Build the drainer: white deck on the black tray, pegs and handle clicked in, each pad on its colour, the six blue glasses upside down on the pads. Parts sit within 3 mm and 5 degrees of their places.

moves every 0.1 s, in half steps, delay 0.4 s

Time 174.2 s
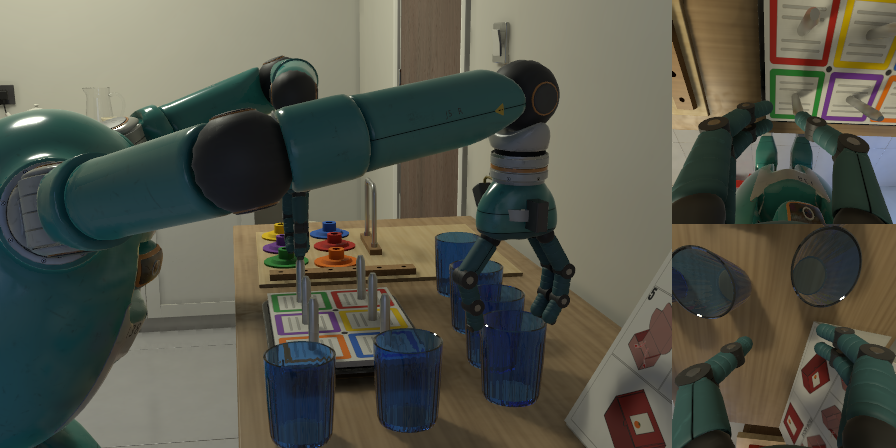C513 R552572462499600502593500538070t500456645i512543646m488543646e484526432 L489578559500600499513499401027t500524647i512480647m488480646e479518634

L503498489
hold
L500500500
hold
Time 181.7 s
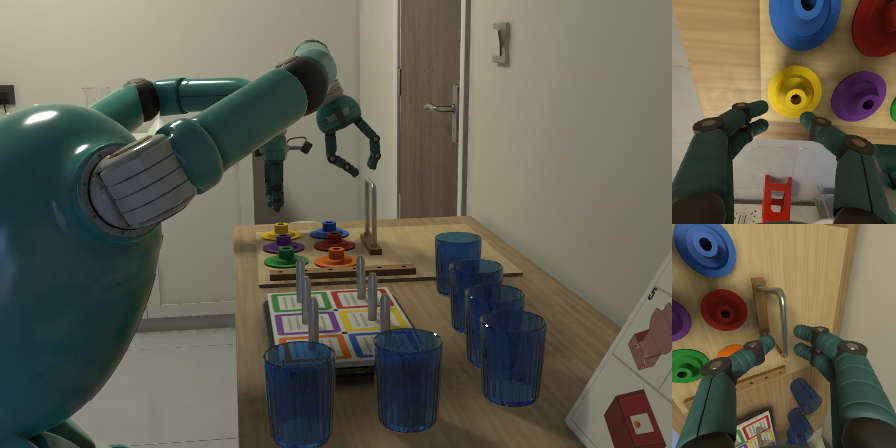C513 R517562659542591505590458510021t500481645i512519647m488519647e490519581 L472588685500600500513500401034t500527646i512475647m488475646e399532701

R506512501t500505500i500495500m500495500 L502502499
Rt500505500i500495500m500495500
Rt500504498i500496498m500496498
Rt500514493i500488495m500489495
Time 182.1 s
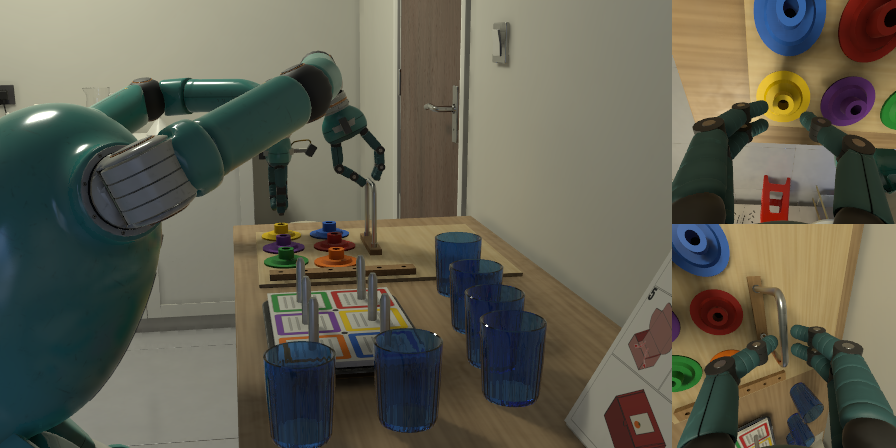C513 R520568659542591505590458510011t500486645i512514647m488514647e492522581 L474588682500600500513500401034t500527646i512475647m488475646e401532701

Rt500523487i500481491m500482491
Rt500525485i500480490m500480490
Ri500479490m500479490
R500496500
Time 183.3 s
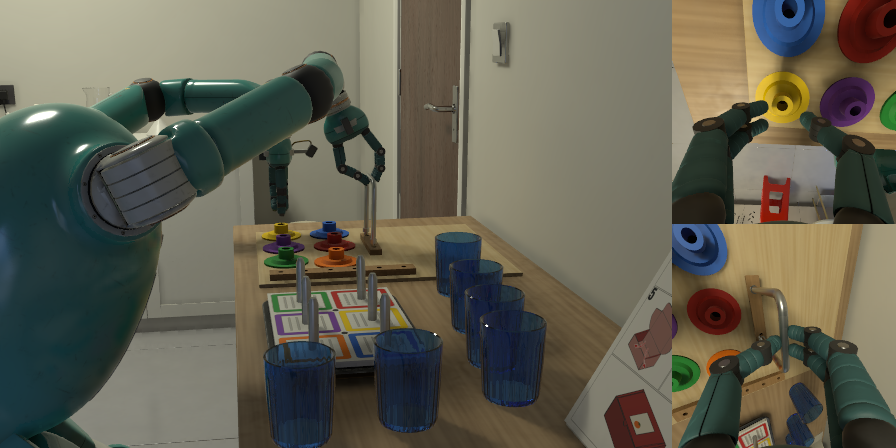C513 R520565657542590505590457511004t500490644i512511646m488511646e494519578 L474589682500600500513500401034t500527646i512475647m488475646e401532701

R492484387498482501500
R492490387498482501500
R494494386498484501500
R494498386498484501500
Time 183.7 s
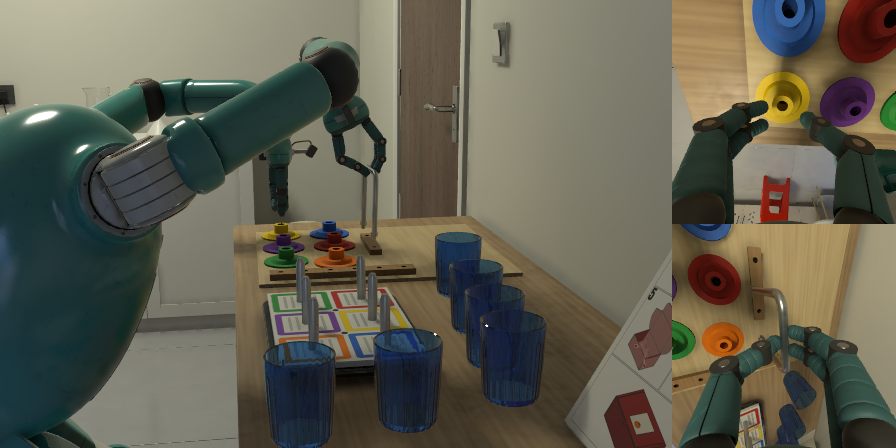C513 R520559640541591510589458519004t500490644i512511646m488511646e506512557 L474589682500600500513500401034t500527646i512475647m488475646e401532701

R494502386498482501500e513500378
R495506387498482501500e505504376
R494508393498484501500e498512381
R495510406498486501500e492516397
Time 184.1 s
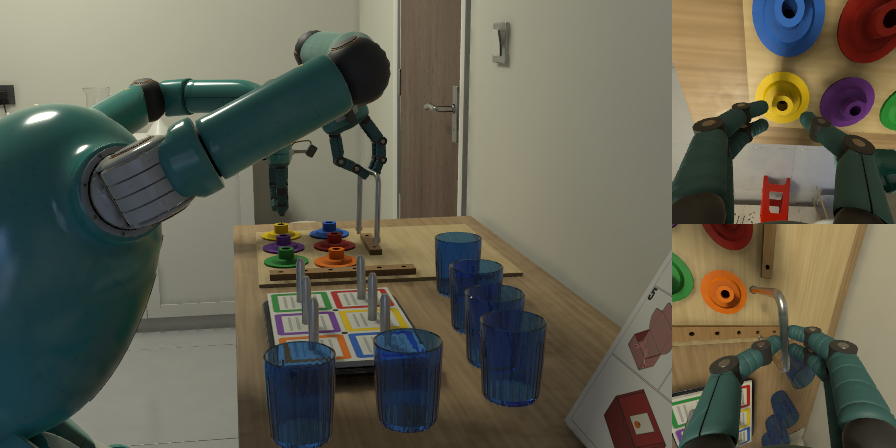C513 R518557616540591515585458530004t500490644i512511646m488511646e514511532 L474589682500600500513500401034t500527646i512475647m488475646e401532701

R496510427500490500500e487514416
R497506454500494500500
R498502475
R499502491498498501500
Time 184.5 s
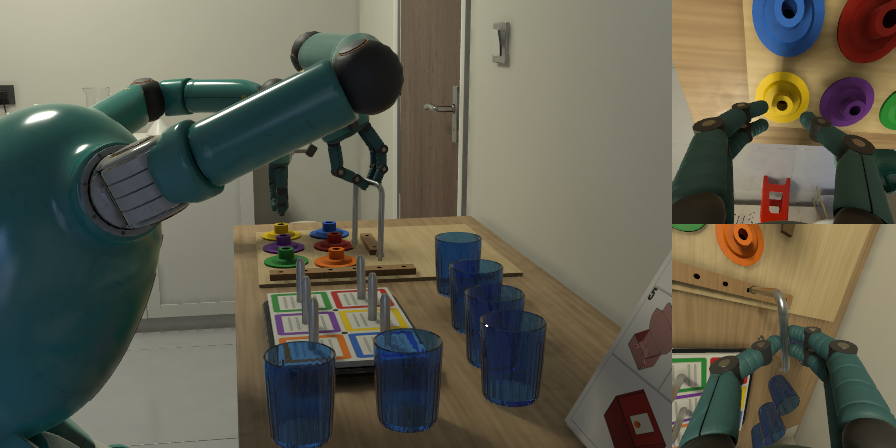C513 R517559592538591519581458541004t500490644i512511646m488511646e514513506 L474589682500600500513500401034t500527646i512475647m488475646e401532701

hold
hold
hold
hold
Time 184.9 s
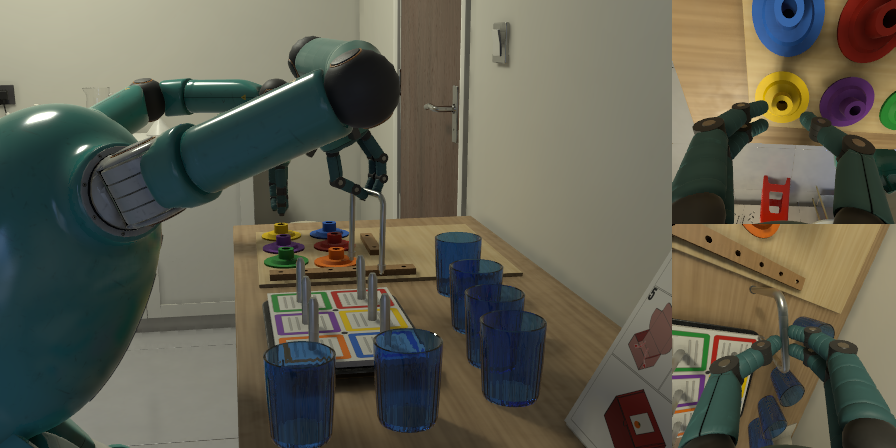C513 R517560583537590521579457545004t500490644i512511646m488511646e512515498 L474589682500600500513500401034t500527646i512475647m488475646e401532701

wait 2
R500486500t500520490i500482491m500483492 L498508501
R500470500t500517492i500484493m500485494 L498516501
R500450500t500515493i500486493m500487494 L498530501
R501436502t500514494i500487494m500488495 L500538500t500495500i500504500m500504500
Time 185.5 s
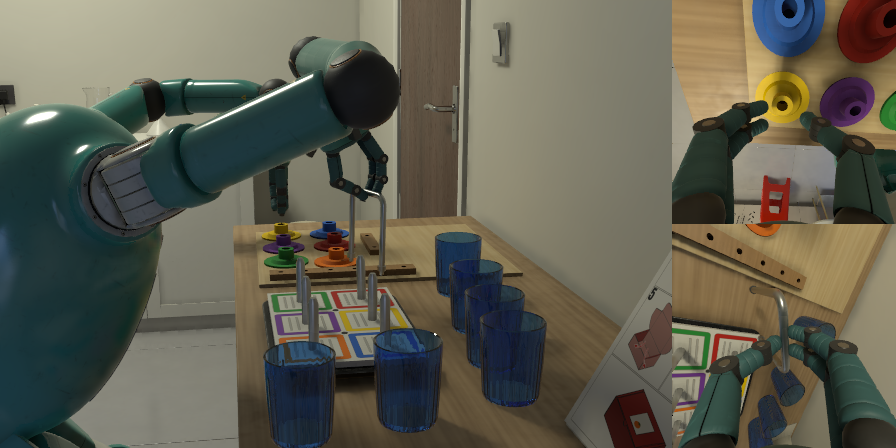C513 R517560583537591521579458545004t500490644i512511646m488511646e512515499 L474589682500600500513500401034t500527646i512475647m488475646e401532701

R500436500t500513494i500488495 L500540500i500505500m500505500
R500446500t500512495i500489496m500489496 L500532500t500495500i500505500
R500466500i500490496m500490496 L500522500t500495500i500505500m500505500
R500484500t500512495 L498510501t500495500i500505500m500505500
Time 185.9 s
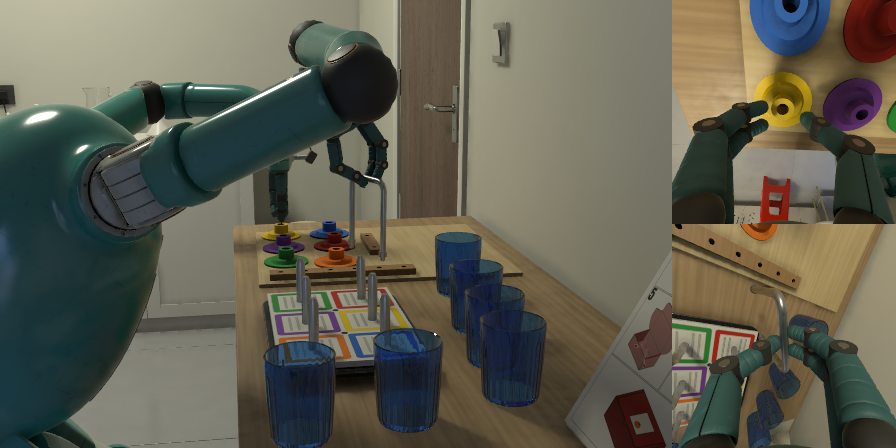C513 R517551583537591521579458545004t500489645i512511646m488511646e511512499 L474594682500600500513500401033t500526646i512476647m488475646e401534701

Rt500511495 L498504501t500499500i500500499m500505500
R500498500 Lt500495498i500503499m500502499
Rm500491496 L500502500t500491496i500506498m500505498
R501500502i500490496 L500498500t500487495i500510497m500508497
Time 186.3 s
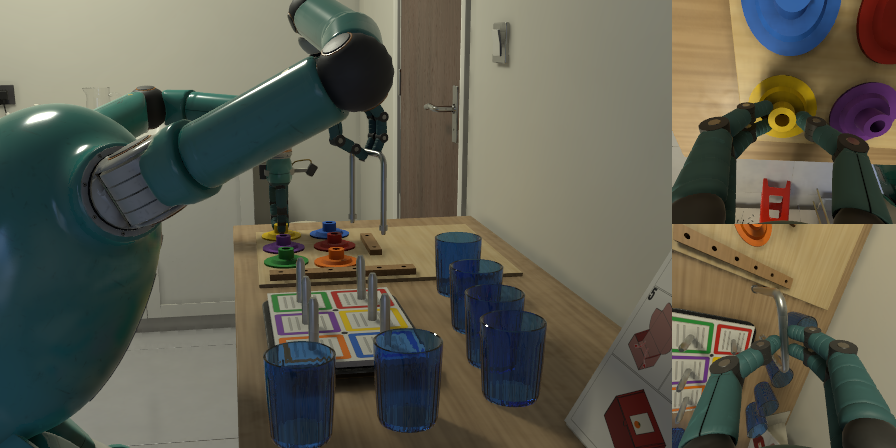C513 R517543583536591521579458545005t500489645i512511647m488511646e511509500 L474599682500600500513500401023t500520646i512481647m488481647e401536701

L500490500
L502480496m500509497
L506468487500498500500
L512460471500496500500
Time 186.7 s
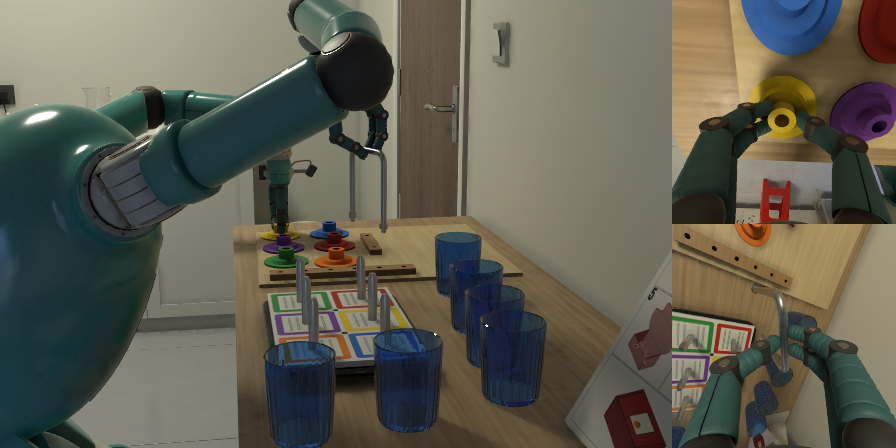C513 R517542583537591521579458545005t500489645i512511647m488511646e511509501 L473599682500600500513500401021t500519645i512481646m488481646e401536701

L523454450500490500500e536480487
L530452431500486500500e549476481
L537454415500484500500e562480475
L540458406500482500500e570480468
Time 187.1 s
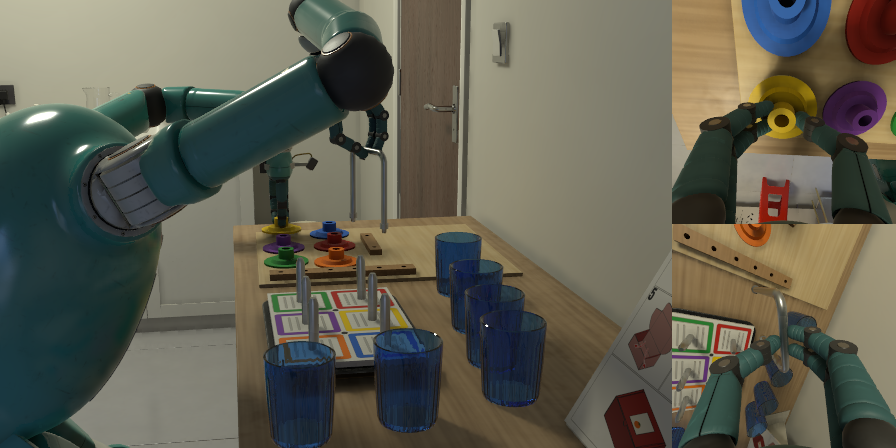C513 R517542584537591521579458545005t500489645i512511647m488511646e511509501 L475593679500600500514500401021t500519645i512481646m488481646e403534701

L542462402498482501500e574478460
L544466401498482501500
L544468401500480500500
L543472400500480500500
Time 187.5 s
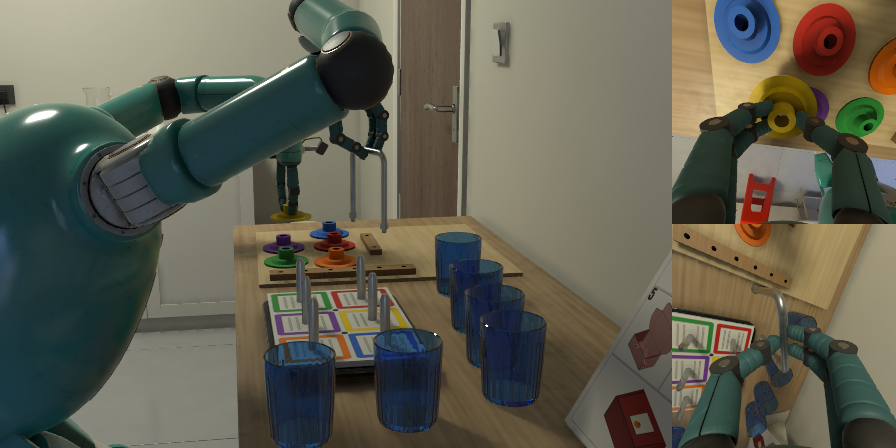C513 R517542583537591521579458545005t500489645i512511647m488511646e511509501 L481584664500600500524500403021t500519645i512481646m488481646e411531697

L542478402499482498500
L539482412499482498500
L532486430500486500500
L523492450500490500500
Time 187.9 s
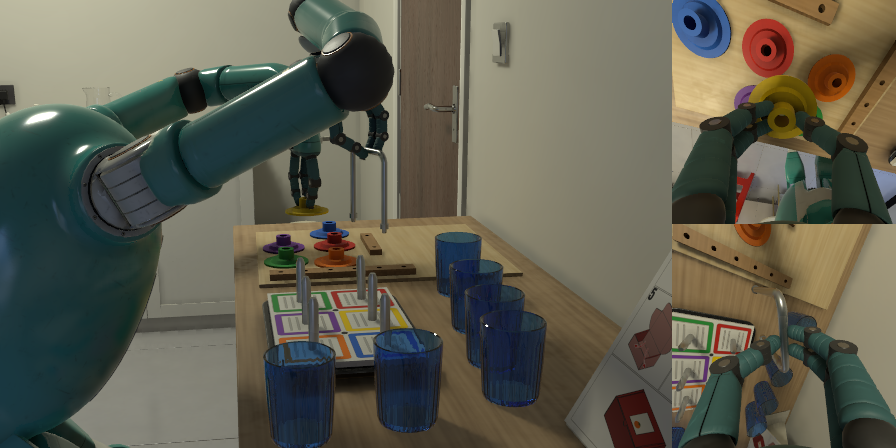C513 R517542583537591521579458545005t500489645i512511647m488511646e511509501 L492577640499600500539501408021t500519645i512481646m488481646e432525685

L511496472
L504500488
hold
hold
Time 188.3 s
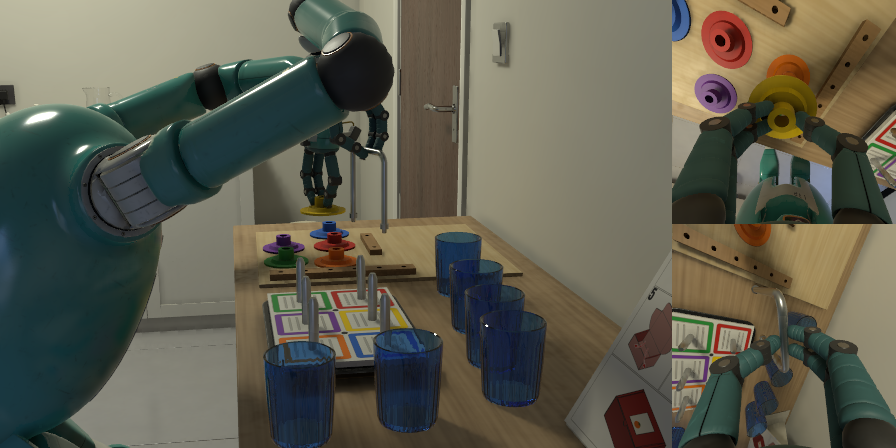C513 R517542583537591521579458545005t500489645i512511647m488511646e511509501 L499574625500600501549501413021t500519645i512481646m488481646e442523673

hold
B500500496
B500500484
B500500468
B500500453
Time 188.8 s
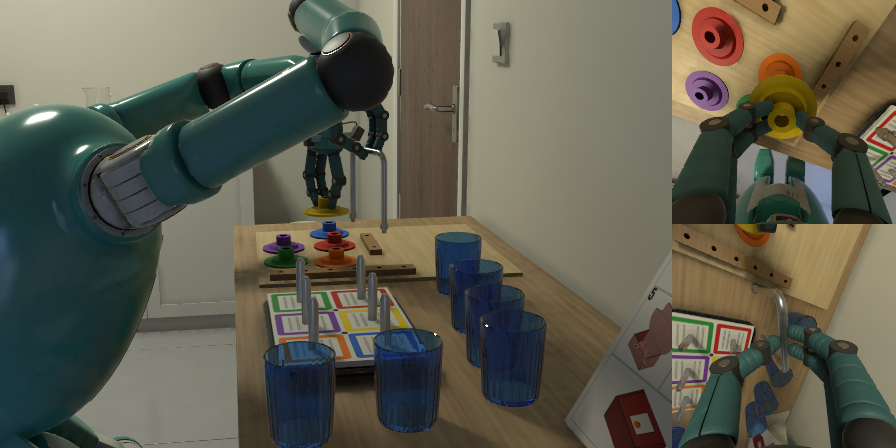C513 R517542583537591521579458545005t500489645i512511647m488511646e511509501 L499574623500600500549500413021t500519645i512481646m488481646e443523672

B500499441
B500499433
B500500431
B500500434
